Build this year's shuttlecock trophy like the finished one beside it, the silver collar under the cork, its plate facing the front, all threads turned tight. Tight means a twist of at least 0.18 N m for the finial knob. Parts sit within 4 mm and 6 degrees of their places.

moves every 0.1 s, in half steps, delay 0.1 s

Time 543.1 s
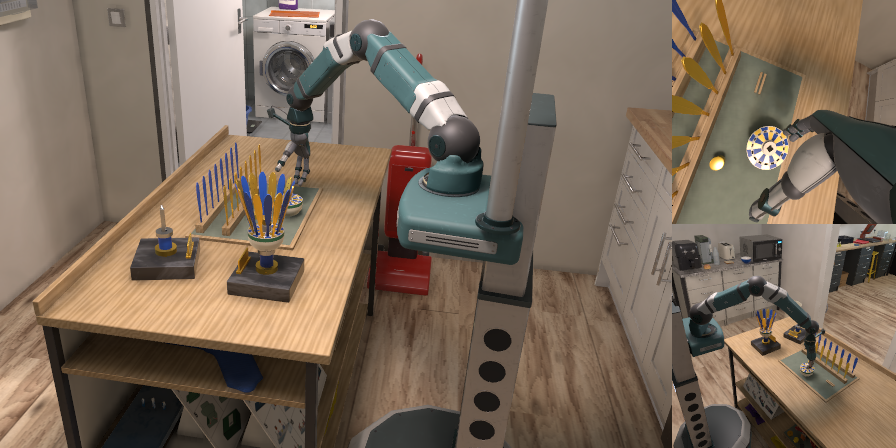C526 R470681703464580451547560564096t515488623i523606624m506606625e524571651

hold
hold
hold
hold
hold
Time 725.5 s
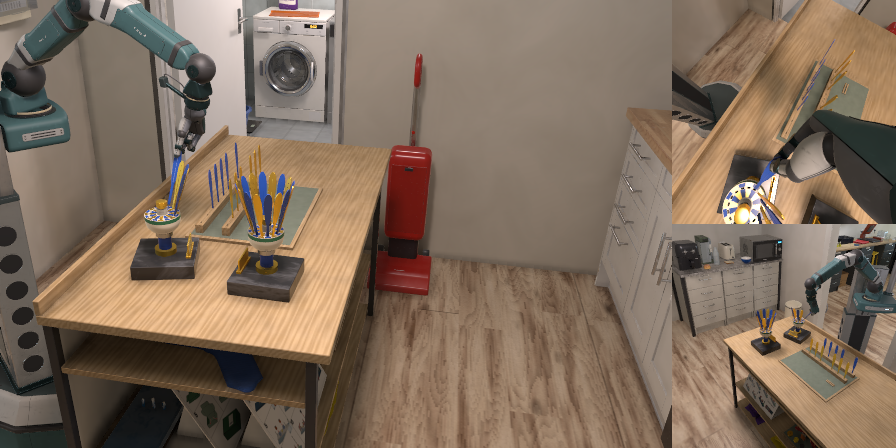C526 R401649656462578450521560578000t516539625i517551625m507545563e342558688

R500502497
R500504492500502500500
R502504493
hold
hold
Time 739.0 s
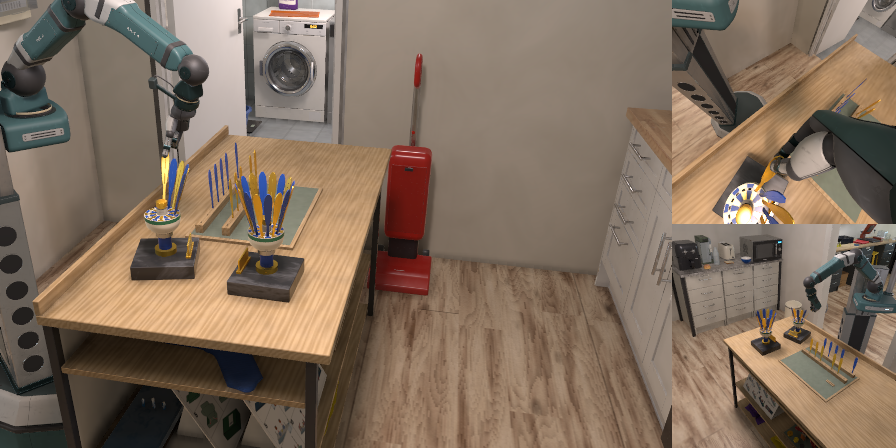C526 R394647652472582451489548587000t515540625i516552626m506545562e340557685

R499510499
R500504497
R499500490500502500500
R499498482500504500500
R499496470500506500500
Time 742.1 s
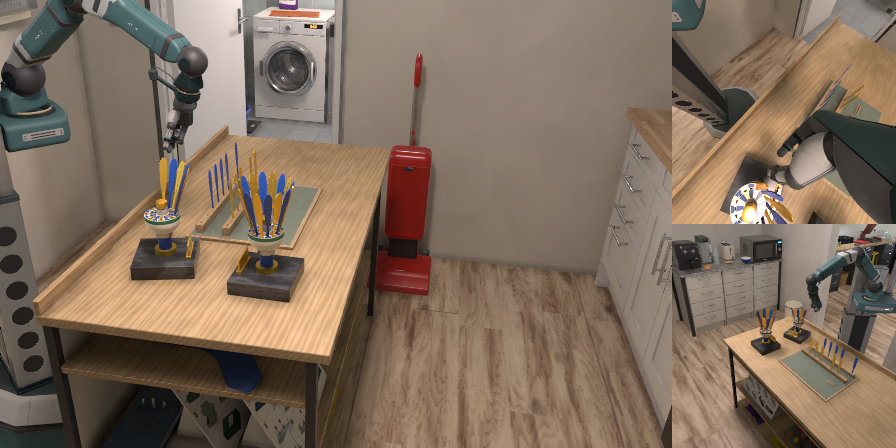C526 R395644657467579449507556582009t515530624i516563625m506544574e337554689

R517516572488532484500
R517514575489532486500
R518512577490532484500
R520512578493532481500
R518512577495532480500
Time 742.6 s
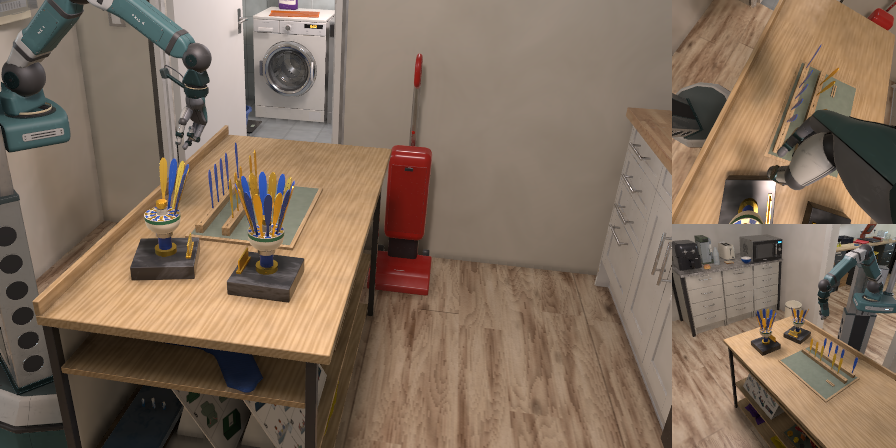C526 R400648677462578450538562569009t515530624i516564625m506544574e335549699

R518512577496534482500
R520512575499534482500
R520514575502532482500
R518514577505532482500
R518514577506532480500
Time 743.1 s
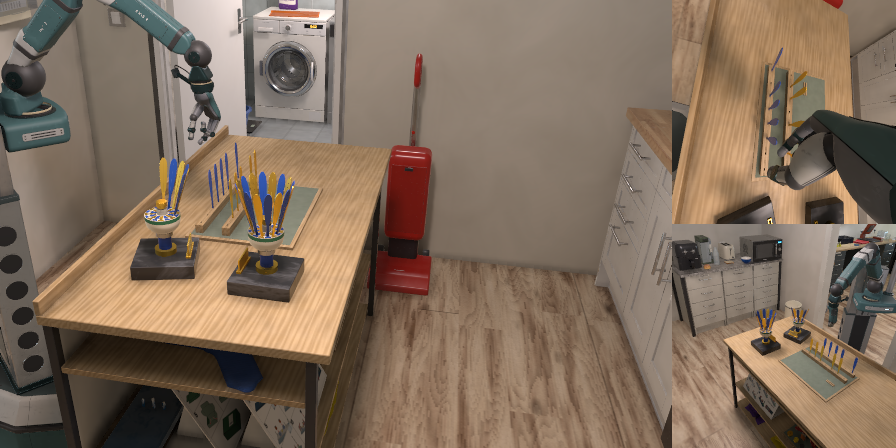C526 R405652698462584460567554551009t515530624i516564625m506544574e333546707

R517514575507532482500
R518514574510532482500
R518516574512530480500
R518516574513530482500
R516516574516530482500
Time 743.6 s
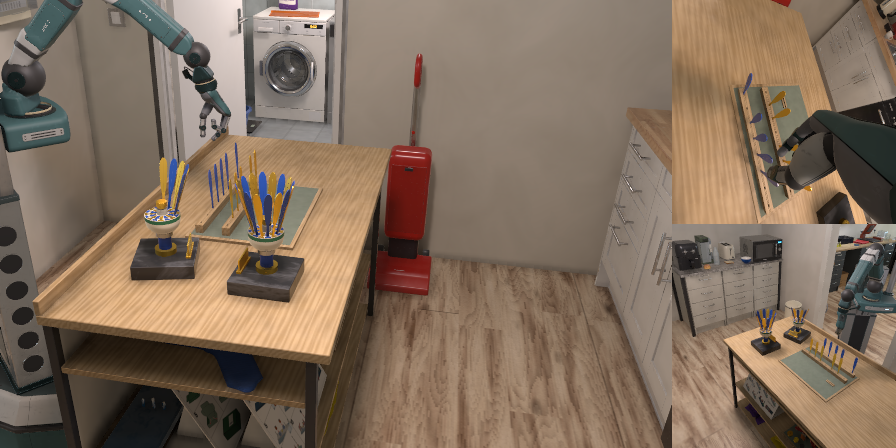C526 R411656718468592478587538532009t515530624i516564625m506544574e332545713

R517516572517528481500
R518516571519528482500
R519516568520526483500
R517518567521526485500
R519516565523526483500
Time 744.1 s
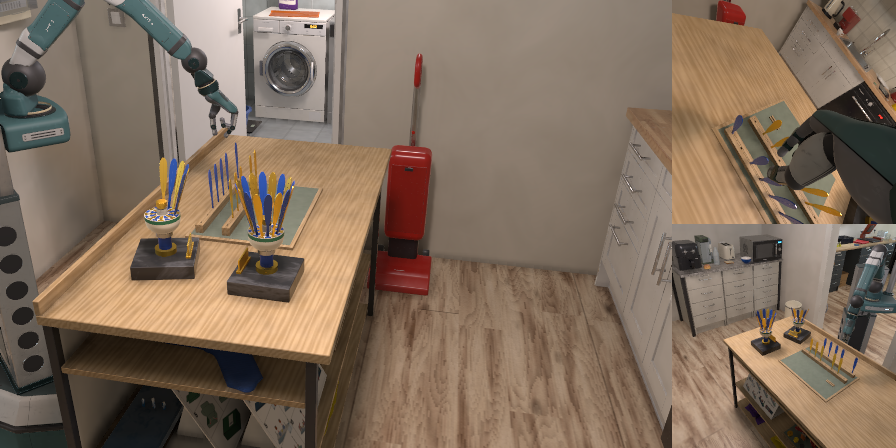C526 R416661737480598500597520512009t515530624i516564625m506544574e333546719

R519514563524524482500
R517514561524524485500
R516516554526522486500
R516518548523520486500
R512530533516514490500
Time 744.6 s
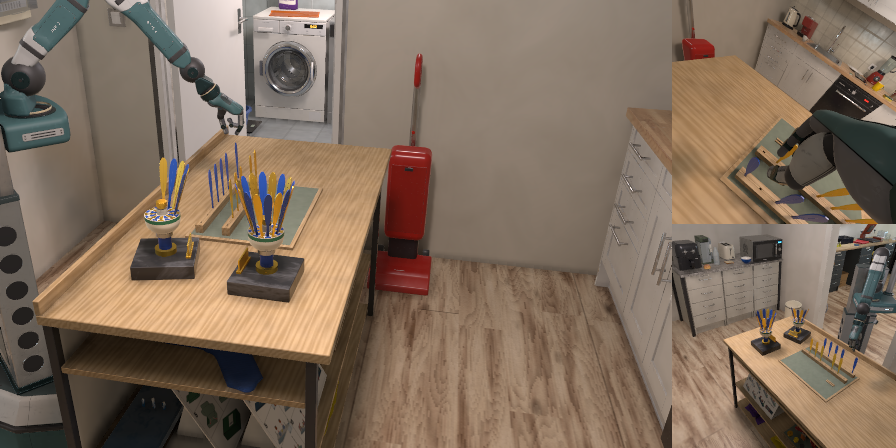C526 R422665754496597524600506492009t515530624i516564625m506544574e336550725

R507538519510508496500
R503528506
R501510501
hold
hold
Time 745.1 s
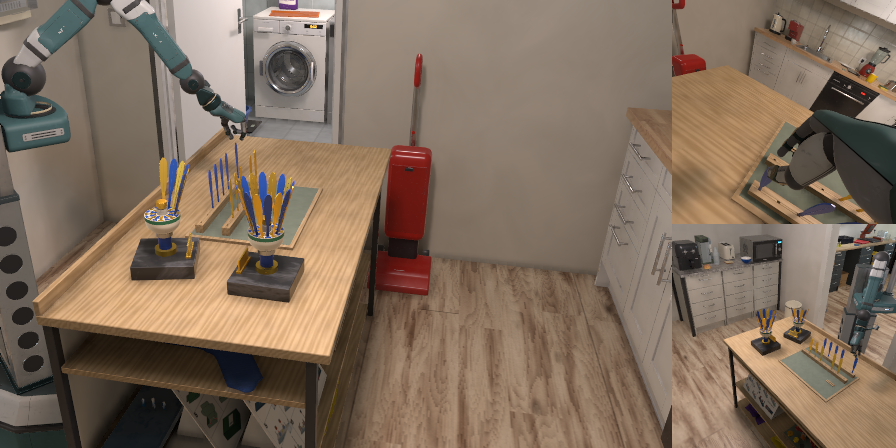C526 R424671759502595532599503486009t515530624i516564625m506544574e340554727

R497514500497496494500
R496526501497492491500t500502500i500499500
R496528501t500501500
R500524500500498497500t500501500
R500522500t500505499i500495499m500500499
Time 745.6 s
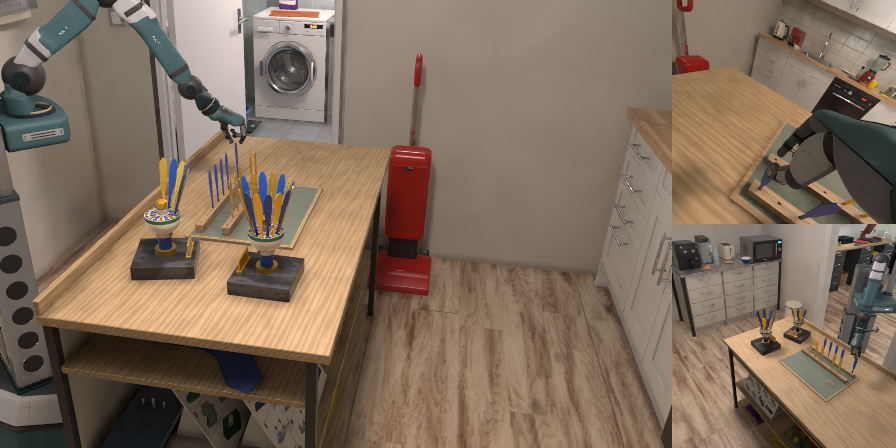C526 R424675759505595531599498489008t515531624i516563625m506544574e342556728

R500518500500500500500t500501500i500499500m500500501
R499512499
Rm500500501
hold
Rt500505500i500495500
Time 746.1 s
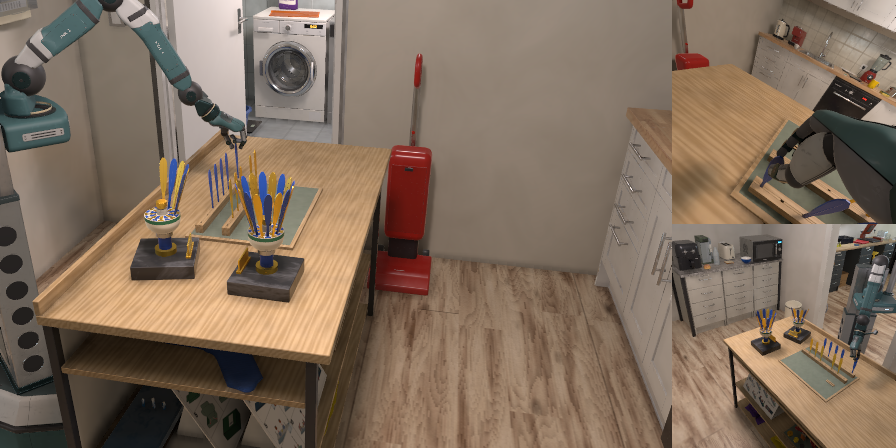C526 R424679759505595531599498489006t515532624i516562625m506544575e344558729

hold
Rt500505500i500495500
Rt500505500i501495500
Rt500504500i501495500
Rt500505500i501494500
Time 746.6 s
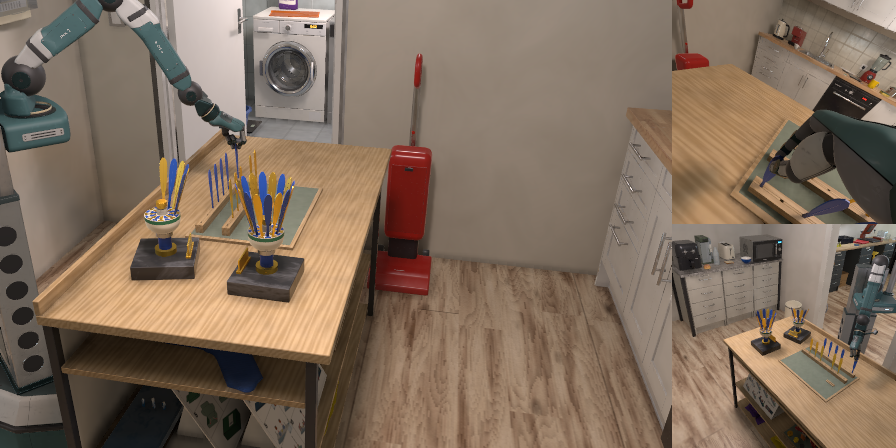C526 R424679759505595531599498489000t515539625i516555626m506544575e344558729

Rt500502499i500497499m500500499
Rt500506497i501494497m500500497
Rt500508497i501493497
Rt501510497i501495498m500500497
Rt501509497i501496498m500500497
R499496501i501496498m500500497
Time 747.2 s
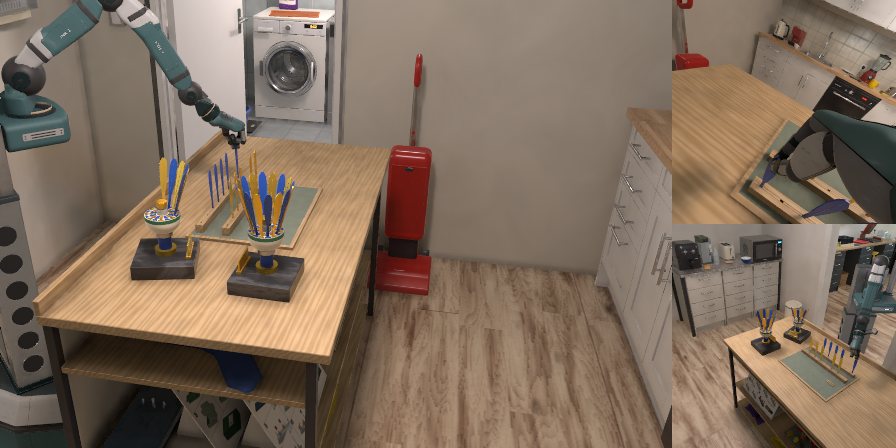C526 R424679759505595531599498489000t515538625i517551625m506544572e344558729

R499480501
R499462499m500500497
R495448491500502500500
R490448481501504499500
R478460454501510499500i500497498m500500497
